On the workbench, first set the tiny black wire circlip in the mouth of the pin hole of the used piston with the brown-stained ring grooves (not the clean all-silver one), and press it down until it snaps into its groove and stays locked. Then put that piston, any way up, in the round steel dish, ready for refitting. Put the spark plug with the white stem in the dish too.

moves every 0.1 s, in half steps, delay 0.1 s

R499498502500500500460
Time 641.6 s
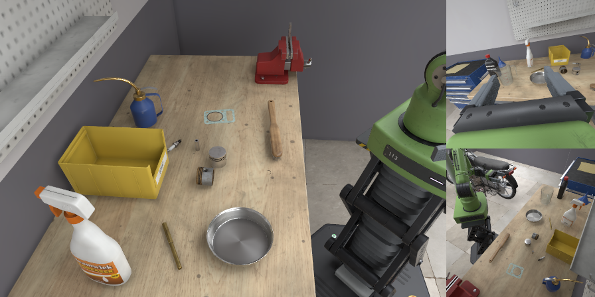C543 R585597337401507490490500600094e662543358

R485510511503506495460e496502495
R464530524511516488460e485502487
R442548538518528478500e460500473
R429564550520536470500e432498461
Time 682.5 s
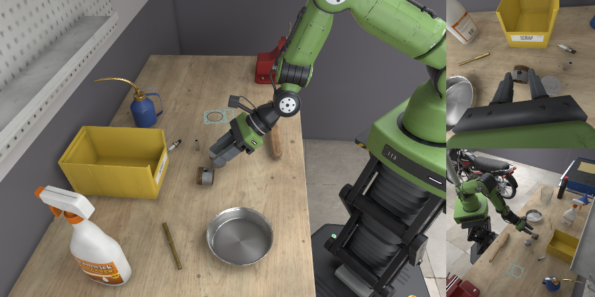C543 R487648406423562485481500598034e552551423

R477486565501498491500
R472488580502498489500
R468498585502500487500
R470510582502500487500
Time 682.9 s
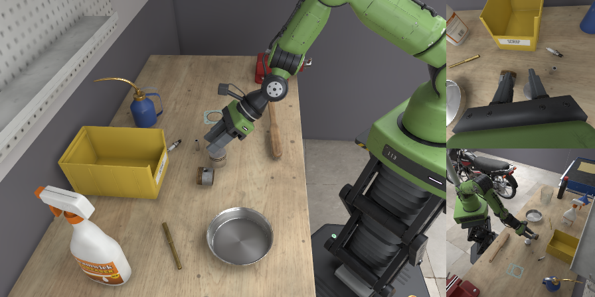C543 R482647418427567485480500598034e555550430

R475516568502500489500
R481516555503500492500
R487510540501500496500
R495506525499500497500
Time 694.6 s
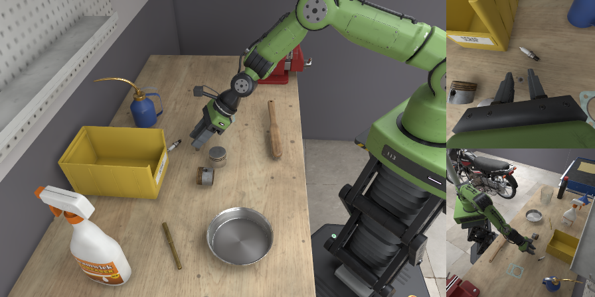C543 R471660436434574486479500598031e551567442

R533444431517510504500
R539470405523512506522
R540494399525514505500
R537508407525514505500
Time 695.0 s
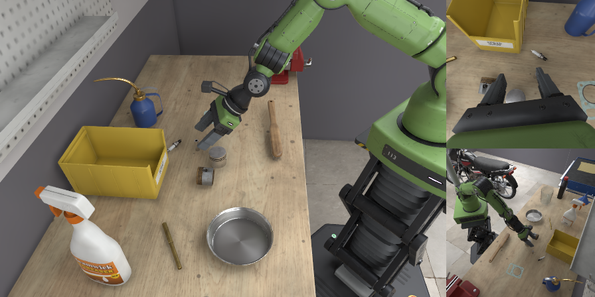C543 R477648423432573499486488598064e553551427

R530514428520510506500e478524441
R522516447514506505500e473554515
R517514465511506502500e468576546
R512510472508506503500e471582538
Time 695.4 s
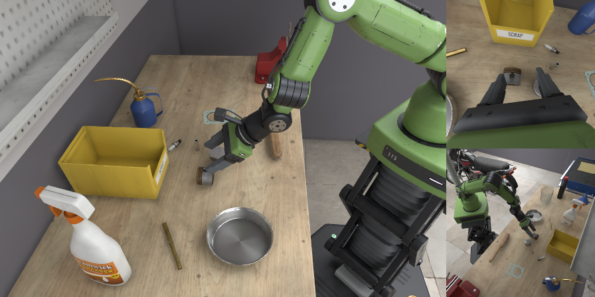C543 R484651406430569515494473596064e549555416

R509502480506504502500e479570524
Re489540512
hold
hold
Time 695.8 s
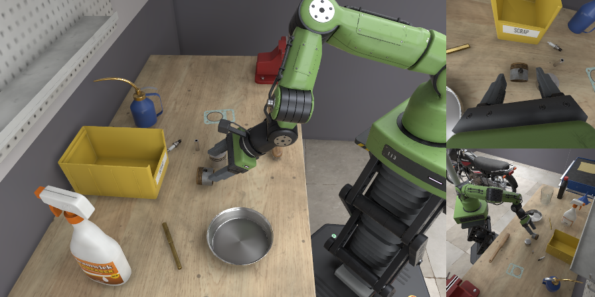C543 R485653402430568520497469595064e545568422

hold
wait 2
R502500501
hold
R502498501
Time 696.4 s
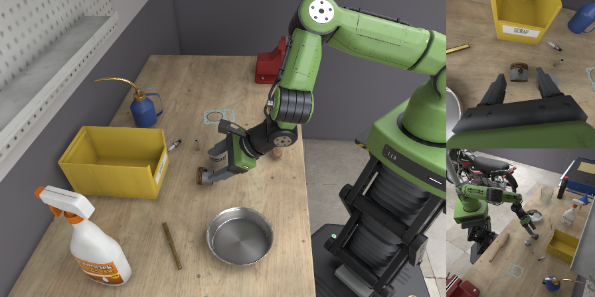C543 R485653402429568520497469595064e545569422

hold
hold
R494514501
R485530504499498502500
R482534505
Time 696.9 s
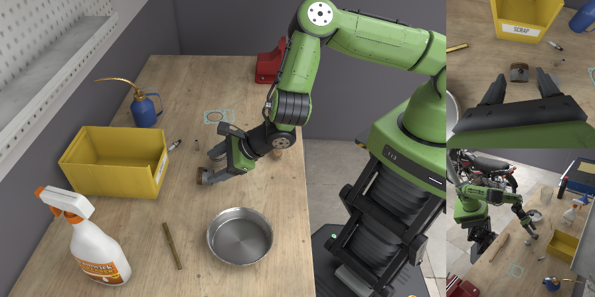C543 R484656402429568519496469595064e544570422

R484530506
R485526504500498500500
R485522504
R487518505
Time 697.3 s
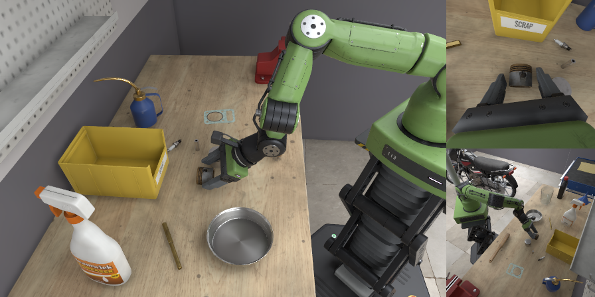C543 R480662403429568519495469595064e543576423

R487514505
hold
R496502502499500502474
hold
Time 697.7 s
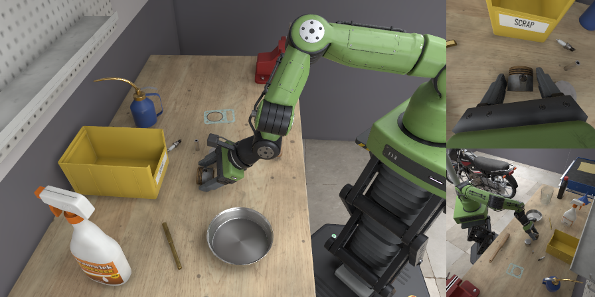C543 R478665403429568518495470595063e543579424

hold
hold
hold
hold
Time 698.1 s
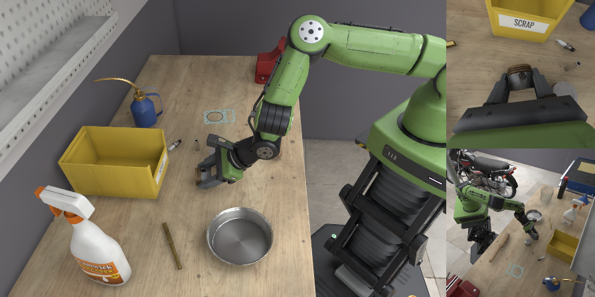C543 R477665404429568518495470595048e543579424

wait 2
R503476499
R502450497
R508428481498494499500
R518422459494486498500
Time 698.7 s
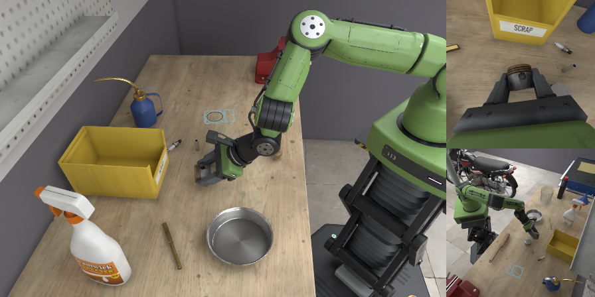C543 R477660403429568518495470595048e543576424

R532442422483468496500e520454531
R546468391475450495500e520480555
R552482375470444494500e515504556
R554488372470444494500
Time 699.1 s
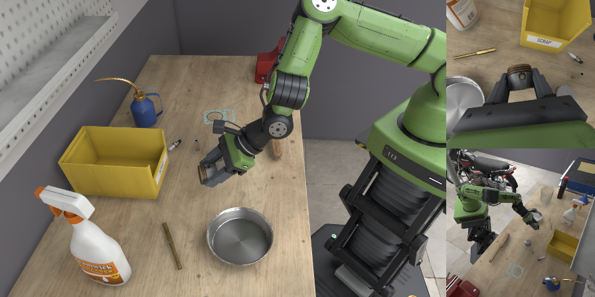C543 R484649387429570494473481594048e547566430

R553492377475452495500
R551496387481464496500
R544504404489480498500
R536508423
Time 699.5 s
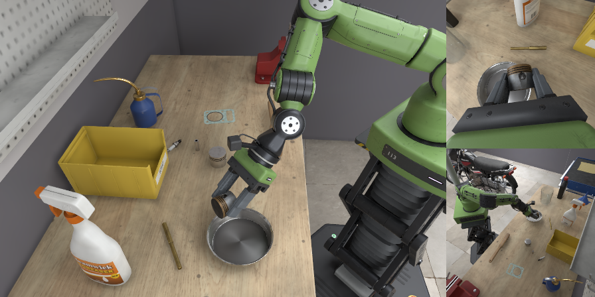C543 R493647364439569461444497583048e547570434

R527506446
R519504465
R511500484
hold
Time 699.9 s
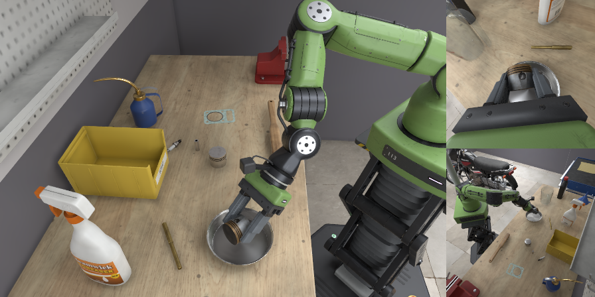C543 R500650348442569456439499579048e544571424

hold
hold
R502516501
R502536501497500501500e491544506
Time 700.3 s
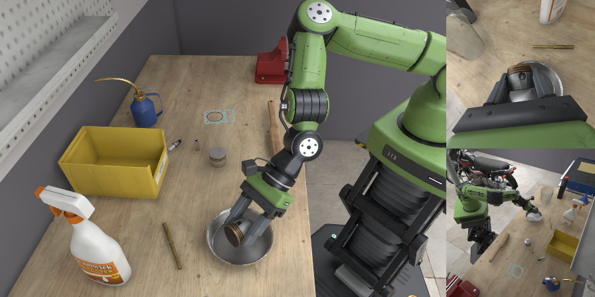C543 R501650348442569456439500580048e544571423

R500538500e491548506
R501532503e493538503
R503522502e496526502
R502516501
